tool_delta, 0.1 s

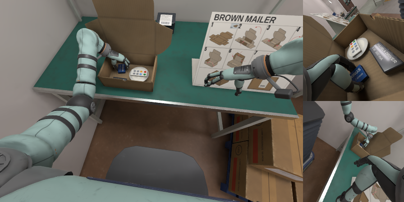R 246 368 231, 4 100 -2, -90 4 44, 81, tips 13 -15 101, 17 92 103, 3 94 103. L -174 492 450, 0 100 0, -99 0 -12, 36, tips 13 -11 104, 18 -59 106, 4 -60 105. Base. Head 7 52. Camera 1288, -2 89 45, 100 3 0

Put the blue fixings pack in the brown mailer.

R498500502500500498500t500506502i500494502m500498500 L500500501500500501499t500501500i500499500m500499500 B500500500
